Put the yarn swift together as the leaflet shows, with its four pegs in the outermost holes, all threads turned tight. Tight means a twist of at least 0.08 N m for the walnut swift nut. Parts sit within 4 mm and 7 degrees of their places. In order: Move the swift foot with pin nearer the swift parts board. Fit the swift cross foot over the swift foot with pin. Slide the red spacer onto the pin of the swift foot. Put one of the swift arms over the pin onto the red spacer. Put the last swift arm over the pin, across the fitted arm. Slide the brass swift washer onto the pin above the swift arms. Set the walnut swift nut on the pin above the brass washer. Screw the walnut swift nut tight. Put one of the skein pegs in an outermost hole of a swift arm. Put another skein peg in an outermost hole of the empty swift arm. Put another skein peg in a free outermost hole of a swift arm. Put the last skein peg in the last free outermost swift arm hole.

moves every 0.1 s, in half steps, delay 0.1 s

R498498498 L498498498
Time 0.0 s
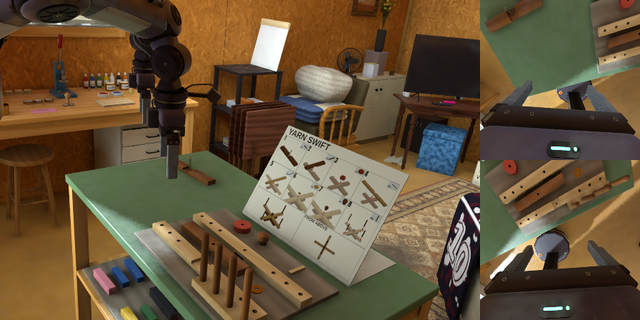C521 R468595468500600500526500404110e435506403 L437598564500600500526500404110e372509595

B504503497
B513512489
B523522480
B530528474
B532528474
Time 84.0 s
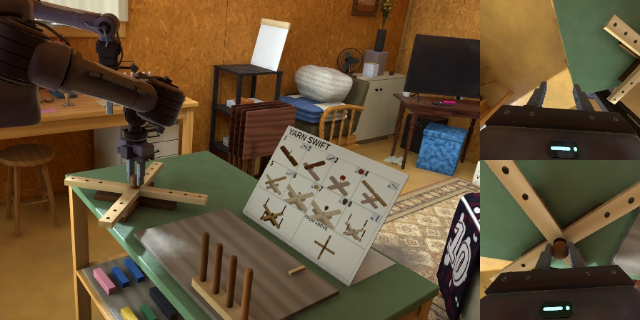C521 R432648559500600500580500440035e459567492 L392617635500600500528500404052e322531621

hold
R500498498502488500500
R500498498502470500500e505478507
R497498496500440500500e510442521
R497498496500412500500e509428525
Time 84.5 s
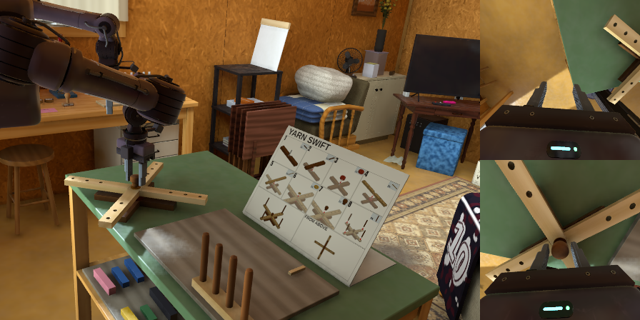C521 R432648559500600500589500455043e460561494 L392617634500600500528500404052e322531621

R499498496500398500500
R501498496500394500500
R501498496500394500500e498468513
R500498498500394500500
R500498498500394500500
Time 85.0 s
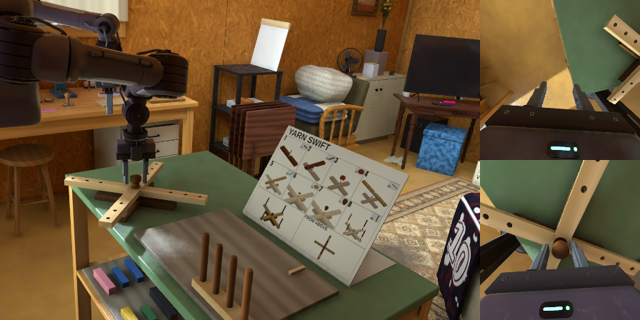C521 R432648558500600500586500550043e461550497 L392616635500600500528500404052e322531621

R499500496500394500500e494468513
R500498498500394500500
R500498498500394498500
R499498496500394498500
R499498496500394500500e489462516
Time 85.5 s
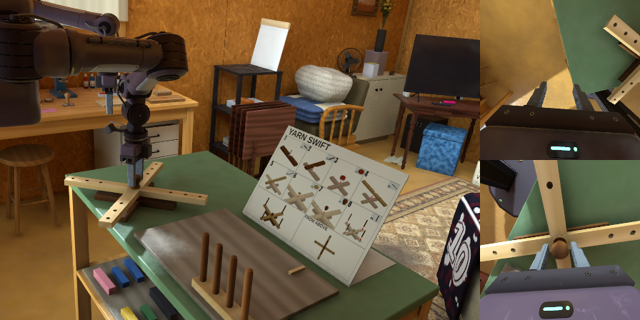C521 R431648559500600500501500600043e459541501 L392617635500600500528500404052e322531621

R500498498500394500500
R500498498500394500500
R499498496500394500500
R499498496500394500500
R500498498500394500500
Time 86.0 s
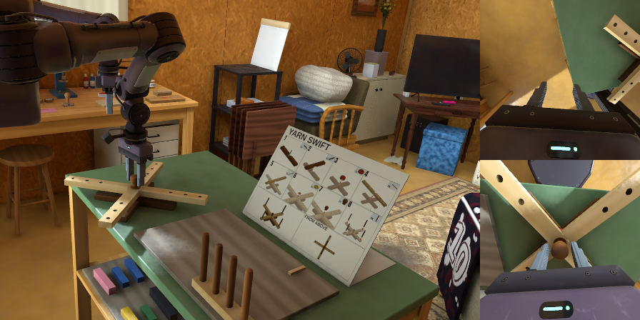C521 R431648559500600500415500552043e455531505 L392617635500600500528500404052e322531621

R500498498500392500500e491492508
R500498498500392500500e498504502
R499500496500394500500e498502502
R499498496500394500500e495500505
R499498496500394500500e495502505
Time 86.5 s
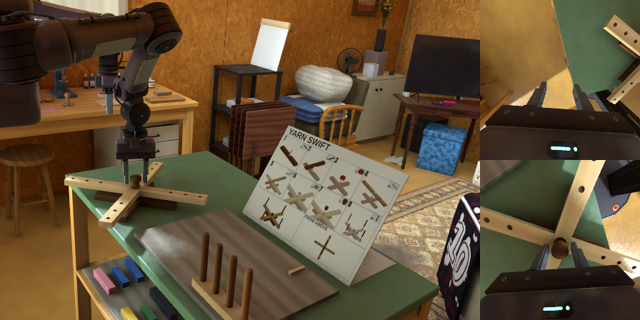C521 R431648559500600500407500462043e453529506 L392617635500600500528500404052e322531621

R500498498500394500500e498504502
R500500498500394500500e497506505
R500500498500394500500e495500505
R499498496500396500500
R499498496500430500500
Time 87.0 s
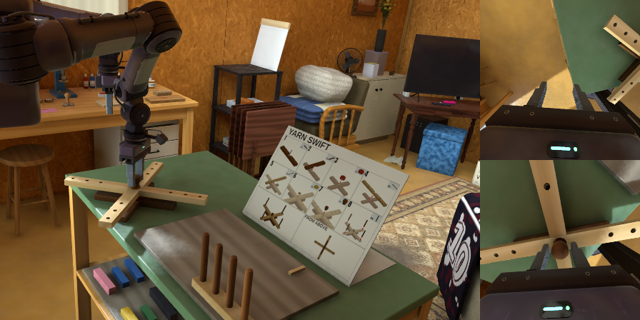C521 R431648559500600500495500400043e452527507 L392617635500600500528500404052e322532621

R500498498500474500500
hold
R501498496500500500460
R499498496500500500460
R500498498500500500460
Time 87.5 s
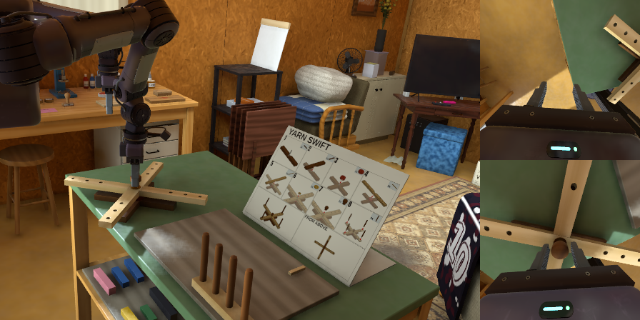C521 R432648559500600500516500401043e451526507 L392617635500600500528500404052e322532621

hold
hold
R499500496500502500490
R499500496500502500490
R499500496500500500490
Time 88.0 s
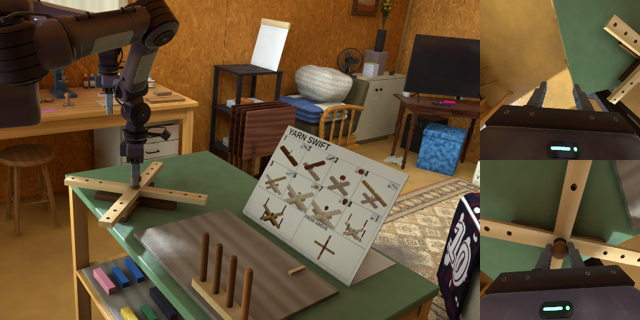C521 R432648559500600500516500401031e451526507 L392617635500600500528500404052e322532621

hold
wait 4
R499500496500514500500
R499502496500552500500
R499504496500582500500
R499504496500590500500
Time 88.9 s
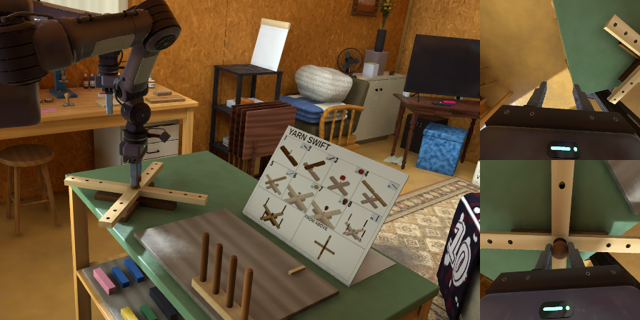C521 R432648559500600500489500401031e452527506 L392617635500600500528500404052e322532621

R499504496500592500500
R499504496500594500500
R499504496502594500500
R499502496502594500500
R499502496500594500500
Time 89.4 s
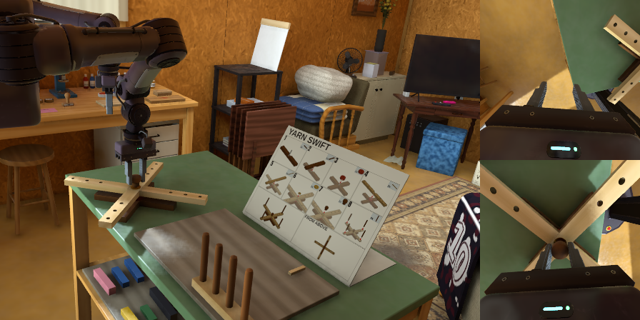C521 R432648559500600500416500446031e457536502 L392617635500600500528500404052e322532621

R500502498500594500500
R499502496500594500500
R499504496502592500500
R499504496502592500500
R499502496500594500500
